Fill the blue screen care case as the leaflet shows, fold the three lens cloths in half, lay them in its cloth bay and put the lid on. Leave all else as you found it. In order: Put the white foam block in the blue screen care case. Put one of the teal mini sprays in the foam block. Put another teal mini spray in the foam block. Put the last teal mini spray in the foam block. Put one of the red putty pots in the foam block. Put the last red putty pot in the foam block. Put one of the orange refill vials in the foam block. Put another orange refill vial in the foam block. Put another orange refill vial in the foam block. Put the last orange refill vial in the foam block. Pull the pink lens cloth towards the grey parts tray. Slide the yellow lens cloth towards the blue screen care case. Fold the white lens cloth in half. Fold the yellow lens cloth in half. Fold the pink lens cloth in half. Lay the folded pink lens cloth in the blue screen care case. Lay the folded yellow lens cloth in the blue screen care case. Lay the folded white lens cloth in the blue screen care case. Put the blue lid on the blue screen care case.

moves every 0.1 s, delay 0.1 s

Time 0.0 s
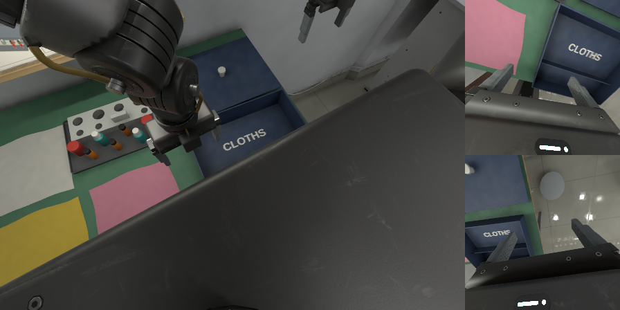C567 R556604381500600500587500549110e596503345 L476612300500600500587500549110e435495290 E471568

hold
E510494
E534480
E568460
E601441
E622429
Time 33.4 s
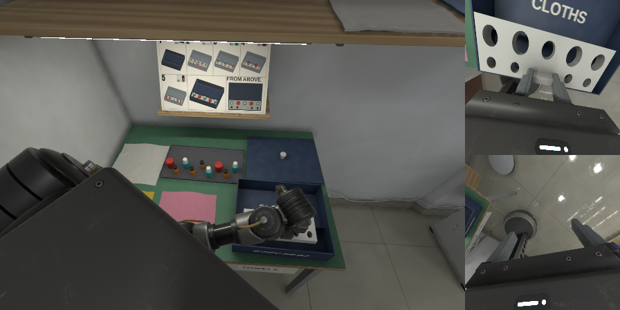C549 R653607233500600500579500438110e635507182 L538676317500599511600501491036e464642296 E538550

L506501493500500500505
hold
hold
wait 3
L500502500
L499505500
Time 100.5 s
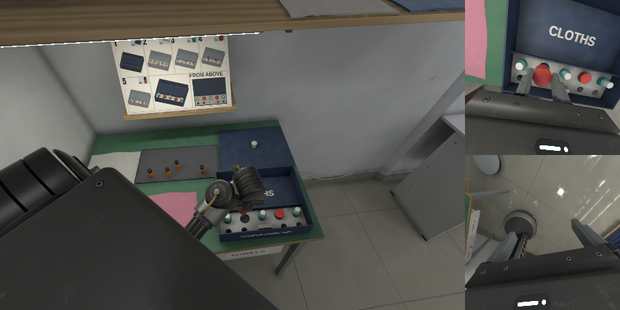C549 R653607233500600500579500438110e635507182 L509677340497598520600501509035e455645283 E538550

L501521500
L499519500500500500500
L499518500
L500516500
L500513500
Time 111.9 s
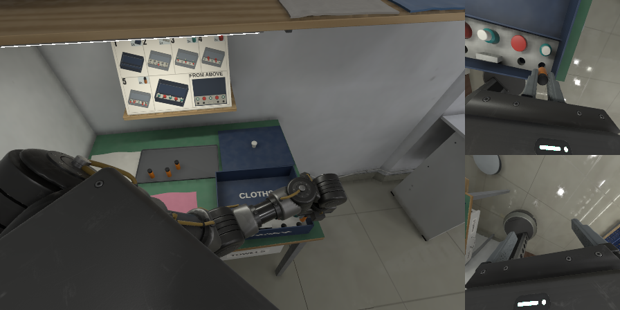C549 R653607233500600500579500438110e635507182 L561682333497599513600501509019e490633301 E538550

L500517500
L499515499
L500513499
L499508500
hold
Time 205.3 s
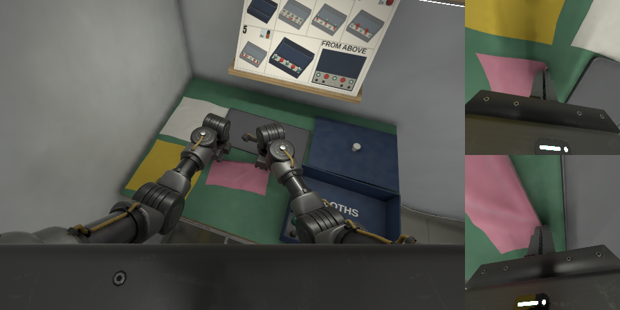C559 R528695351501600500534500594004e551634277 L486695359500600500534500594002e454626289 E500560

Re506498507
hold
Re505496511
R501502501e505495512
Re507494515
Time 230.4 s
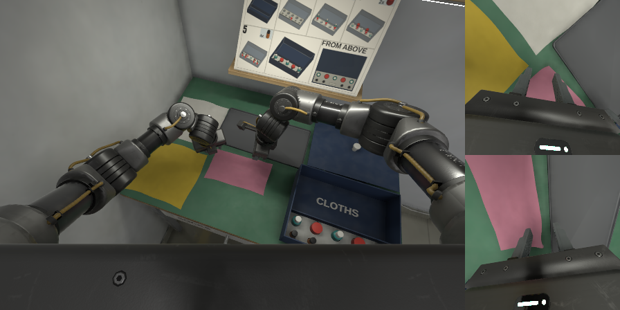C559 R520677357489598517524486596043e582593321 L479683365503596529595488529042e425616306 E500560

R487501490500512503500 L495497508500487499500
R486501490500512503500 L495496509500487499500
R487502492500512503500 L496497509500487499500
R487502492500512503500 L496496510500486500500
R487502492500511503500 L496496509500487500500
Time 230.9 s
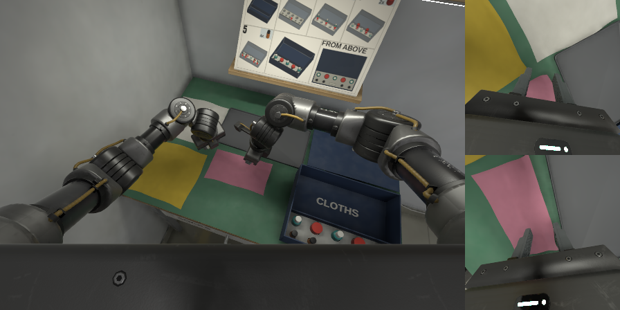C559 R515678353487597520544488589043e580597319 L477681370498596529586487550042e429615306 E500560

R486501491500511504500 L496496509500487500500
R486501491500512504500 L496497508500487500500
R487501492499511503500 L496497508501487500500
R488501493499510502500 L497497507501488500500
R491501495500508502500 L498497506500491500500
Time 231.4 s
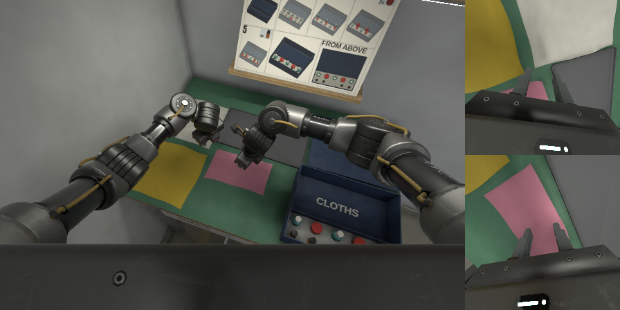C559 R508678349486597522561491579043e577601317 L475679374492596528573487567042e433614308 E500560

R493501496500506502500 L499498504500494500500
R497501498 L499498502500497500500e501496504
hold
hold
hold
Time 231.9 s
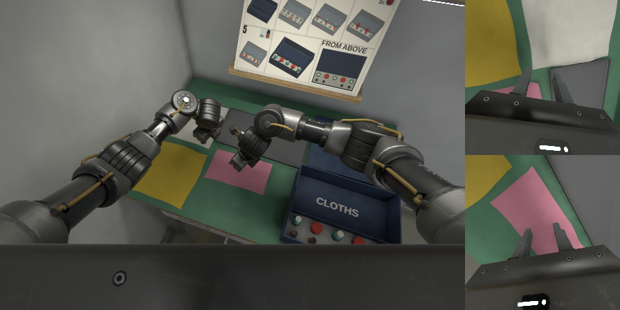C559 R506679347485596522567493574043e575603316 L474678376490596527566486574042e434613309 E500560

R500499500
hold
hold
L499501499
hold
hold
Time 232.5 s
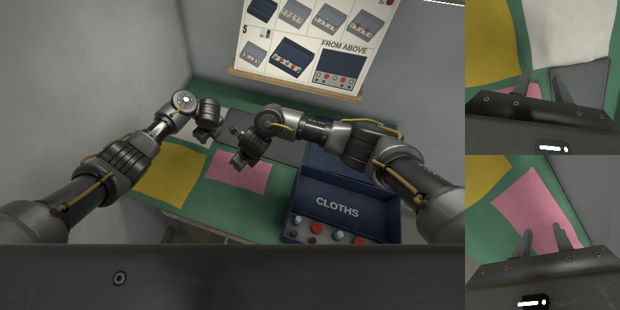C559 R506679347485596522567493574043e575603316 L474679375490596527566486574042e434613309 E500560

hold
hold
L501499501e502508492
Le504515485
Le506519480
L500500499e505518480
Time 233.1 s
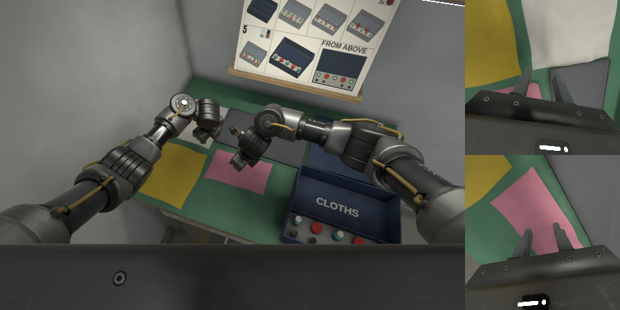C559 R506679347485596522567493574043e575603315 L474679376490596527566486574042e435615307 E500560

Le505517481
Le505515483
Le505513484
Le505510486
hold
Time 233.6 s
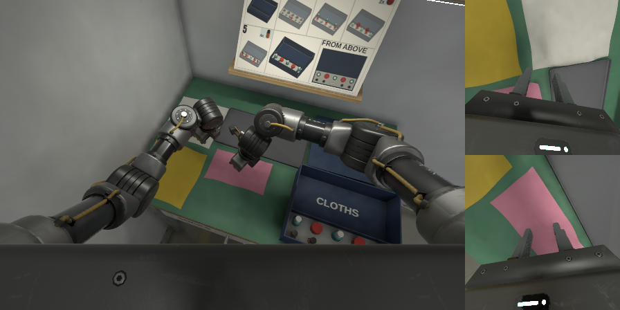C559 R506679347485596522567493574043e575603316 L474679375490596527566487574042e438623298 E500560

hold
hold
hold
B500500506
B500500520
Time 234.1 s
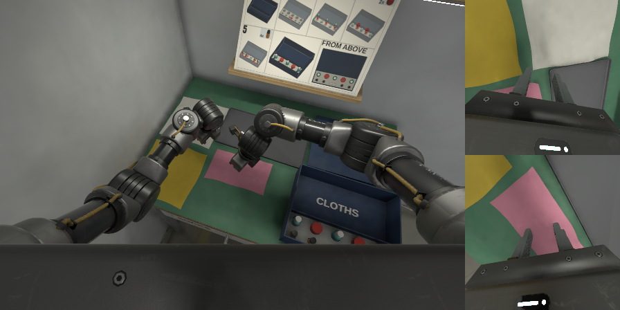C559 R506679347485596522567493574043e575603315 L474679375490596527566486574042e439624296 E500560

R499500500 L499500500 B500500538
L497500500 B500500554
R497500500 B500500565
L497500499 B500500571
R499500499 B500500569
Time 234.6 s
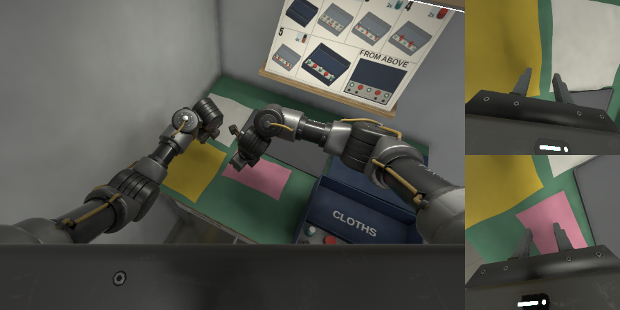C559 R505679347485596522567493574043e577603313 L474679375489596527566487574042e440624298 E500560

R500499499 B500500564
B500500552
B500500538
R501500500 L502500500 B500500520
R502500500
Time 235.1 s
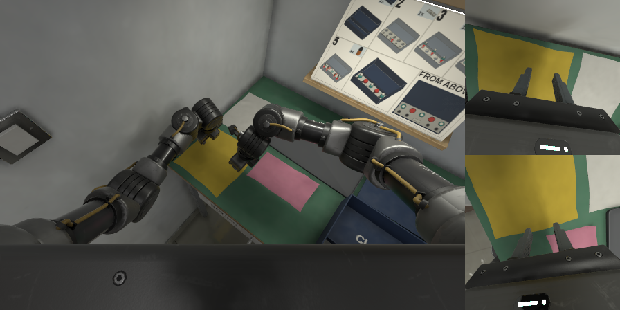C559 R505679347486596522567493574043e576603315 L474679375490596527566486574042e439624296 E500560

R503500500 L503499500
hold
hold
hold
R498505501 L497505501499500501500
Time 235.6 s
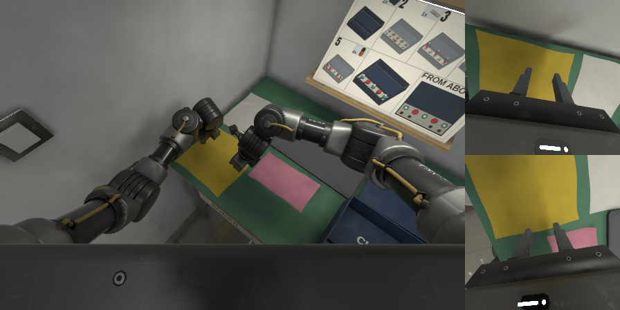C559 R505679347485596522567493574043e575603316 L474679375490596527566486574042e438624296 E500560

R497511502499499502500 L495511503498499503500
R494519504498499503500 L491519504497499506500
R493523505498498504500 L489523505496498507500
R492523504498498503500 L488523506496499507500
R493520503498498503500 L489520505497499506500
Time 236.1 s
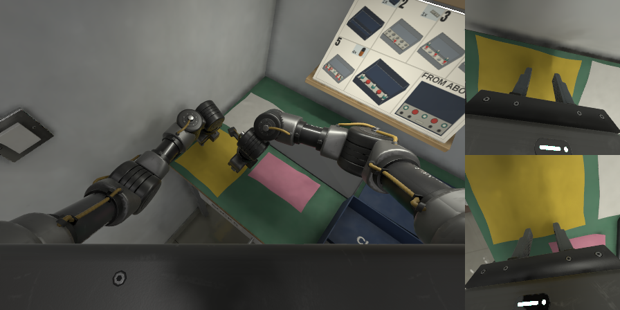C559 R503686349482596520566497575043e573605314 L471686377482596523566495575042e439621300 E500560

R495514502 L493514503498499505500
R498511501 L496510501
R499508500 L499507500
R500508500 L499507500
R499507499 L500507500
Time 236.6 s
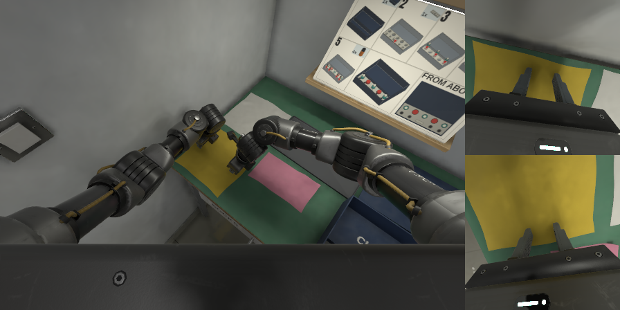C559 R502692350479596518565500576043e571607313 L468692378477595520565500576042e442617304 E500560

R500506500 L500507500
R500504500
hold
hold
L500501500
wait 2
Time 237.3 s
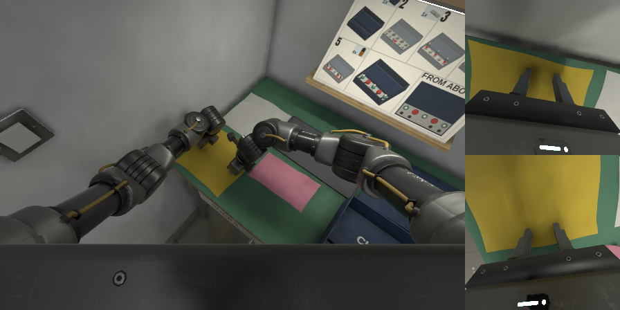C559 R502694350479596518565500576043e571608312 L468694378477595520565500576042e443616305 E500560

R500502500500500500496 L500501500500500500495
hold
hold
R501502500500500500497
hold
hold
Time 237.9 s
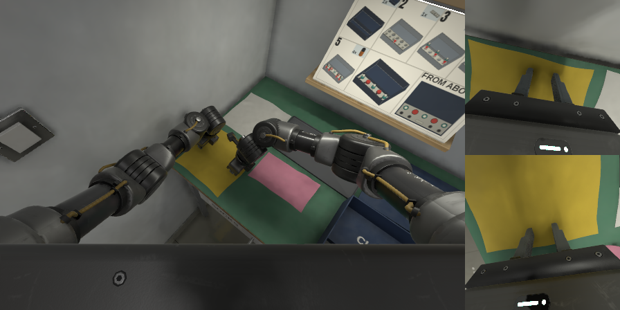C559 R501694350479596518565500576037e571608312 L468694378477595520565500576038e443616305 E500560

hold
R501502500500500499496 L500501500500500500495
hold
hold
L500501500500500500497
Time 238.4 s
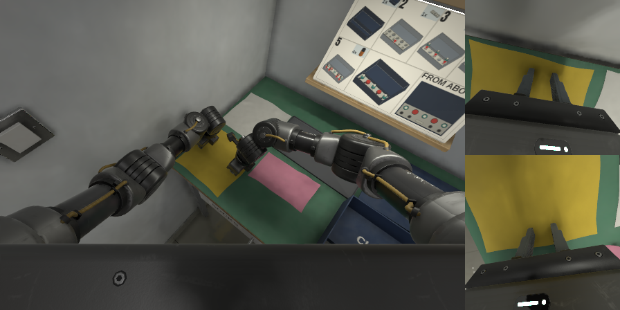C559 R502694350479596518565500576034e571608312 L468694378476595520565500576033e443616305 E500560

hold
hold
R501501500500500500494 L500501501500500500497
hold
hold
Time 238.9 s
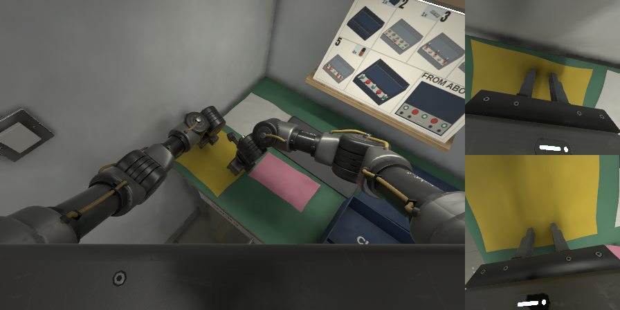C559 R502694350479596518565500576030e571608312 L468694378476595520565500576028e443617305 E500560

L500501500500500500497
hold
hold
hold
R501502501500500500495 L500501500500500500497
hold
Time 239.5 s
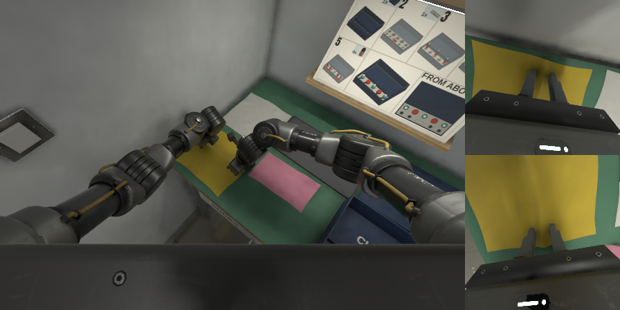C559 R502694349479596518565500576028e571608312 L468694378476595520565500576025e443617305 E500560

L500501500500500500497
R500502500500500499497
hold
hold
hold
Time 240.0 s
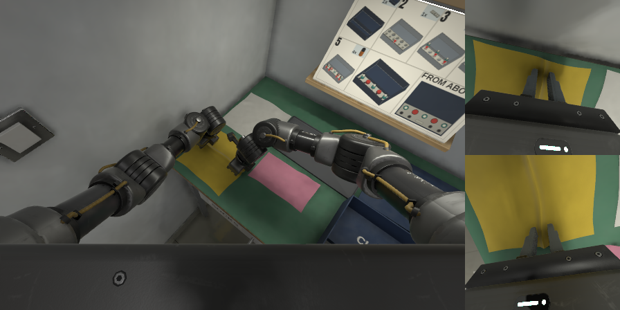C559 R502694350479596518565500576021e571608312 L468694378476595521565500576020e443617305 E500560

R500501500500500500496 L500501501500500500497
hold
L500501501500500500497
hold
R501502501500500500495 L500501500500500499497
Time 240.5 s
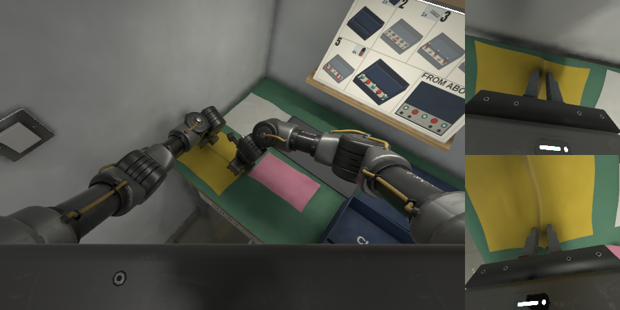C559 R501694350479596518565500576018e571608312 L468694378476595521565500576015e443617305 E500560

hold
R501501500500500500497 L500501500500500500497
L500501501
R500502500500500500495 L500501501499500500495
R501502500500500500495 L500501501500500500495
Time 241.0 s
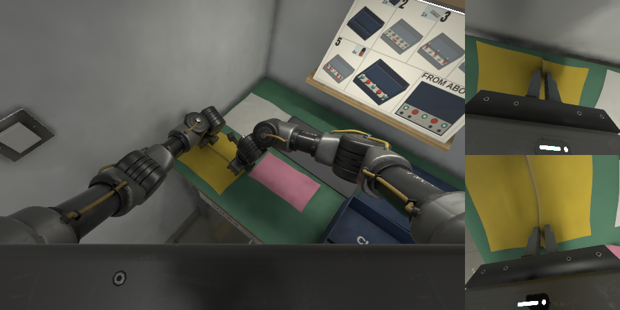C559 R502694350479596518565500576011e571608312 L468694378477595521565500576010e443617305 E500560

R501502501 L500501500500500500500
hold
hold
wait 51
R501495501500500499500 L500495500500500499500
R502489500 L500488498501499498500
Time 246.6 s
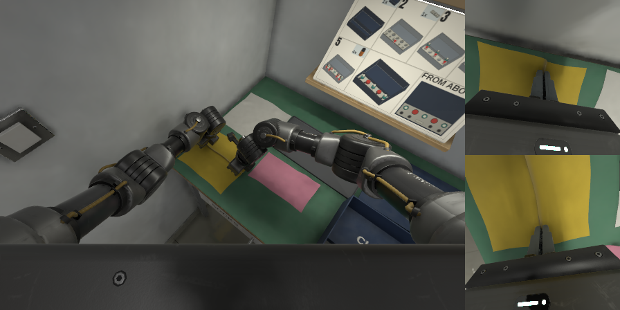C559 R501694350479596518565500576003e571608312 L468694378477595521565500576002e443617305 E500560

R502480498501499499500 L501481495503498497500
R503476494502497498500 L501476490504497496500
R505471489502495498500e512489507 L502472483505496494500
R507469485502494497500e512487508 L502469479506495492500
R509470485502494497500 L502470477506494492500
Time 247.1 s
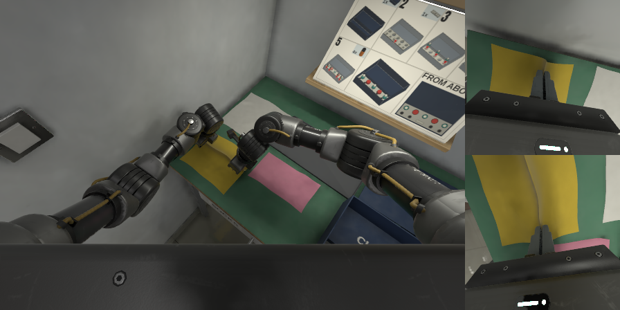C559 R503685347480596519562497578002e574606314 L469685375481595524562493578002e437623298 E500560

R508474486501494497500 L502473480506494493500
R506480490501496498500 L501479484504495495500
R504485493500497499500e504489507 L501485489503497496500
Re502491506
R501497498 L501497498
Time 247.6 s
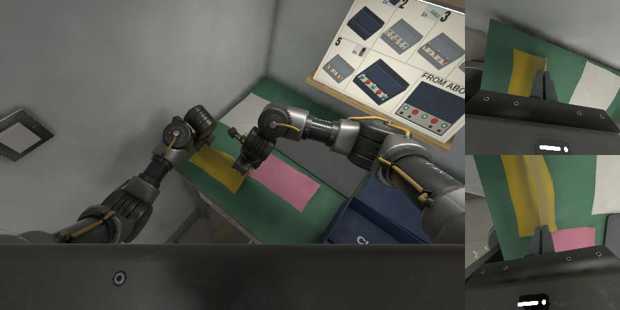C559 R506674342482596521556493583002e578601317 L469674366489595531555480581002e433631285 E500560

hold
hold
R500500500
L500500499
R499498497501499500500 L499498496501499500500
R498495494501498499500e498493504 L497496491501498499500
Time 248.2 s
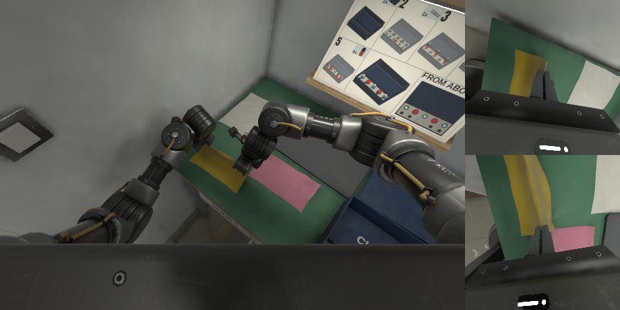C559 R506673341482596520555493583002e579599317 L470673365490594531554479581002e433632285 E500560

R497492489501496499500e497487508 L494492485502497498500
R495489486501495499500e495482512 L492490479503495497500
R495487482501494499500e494481512 L490488473504494496500
R494485480502493498500e492478514 L489486470504493496500
R494484479502493498500e489476514 L489484469504493496500
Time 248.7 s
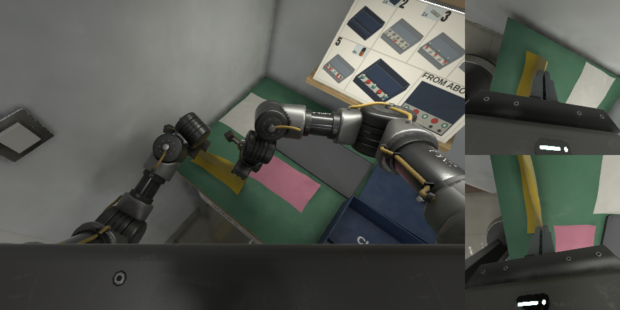C559 R504668335482596521549491587002e577594321 L467668356492593535548473584002e430635277 E500560

R494485478502493498500e487476513 L489485470504493496500e491509470
R495486481501493498500e486476512 L490486472503494496500e492508473
R497489484501494498500e486477511 L491489477503495497500e493506478
R497492488501496499500e488481509 L494492483502496498500e492504485
R498495492500497499500e491485506 L496495489502497499500e495502490
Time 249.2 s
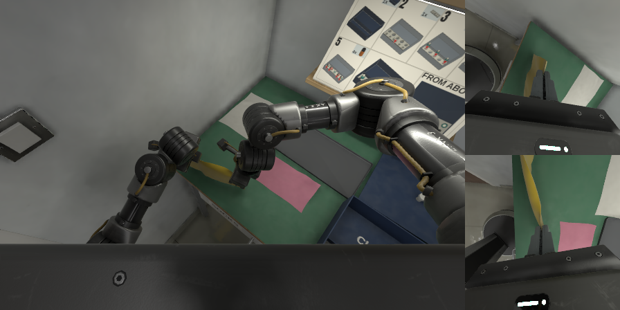C559 R502662326483596522539486591002e572583327 L462662344494592540537465586002e425639263 E500560

R499497496 L498497494e497501494
Le499500498
R500500499500500500500
R500500500
hold
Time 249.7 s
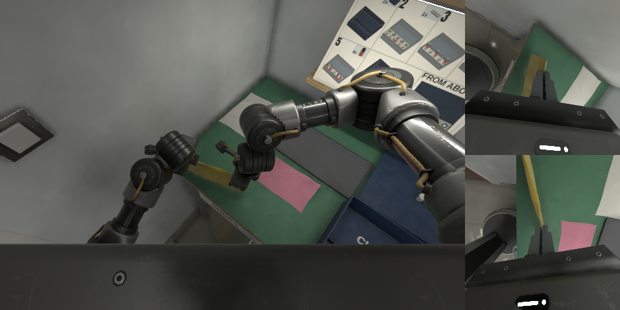C559 R502661325483596522537486592002e569579329 L461661341494591541535464586002e424640261 E500560

L500500499
hold
hold
hold
hold
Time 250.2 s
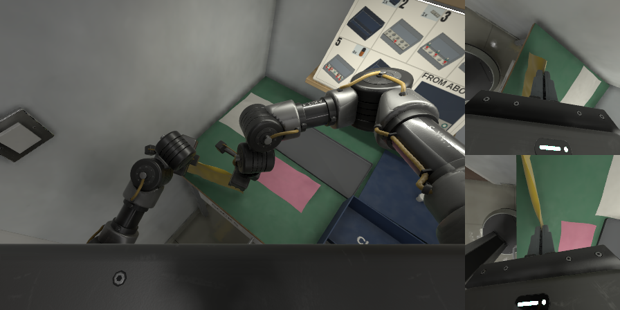C559 R502661325483596522537486592002e569579329 L461661341494591541535464586002e424640261 E500560

hold
B494500494
B482500482
B467501467
R502498495 L502497496 B453502454
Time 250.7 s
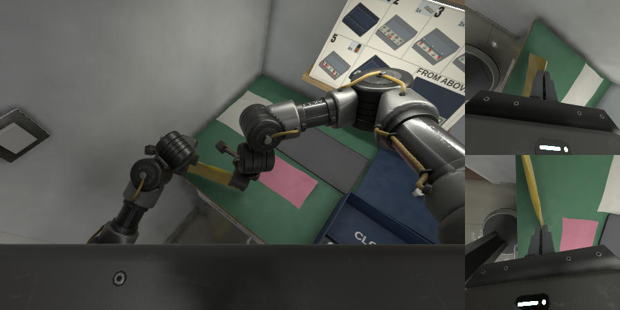C559 R502661324483596521537487592002e569579329 L461662340494591540535465587002e424640259 E500560

L503497495 B443503444
B438503440
R500499498 L500499499 B439503441
B444503446
B452502453
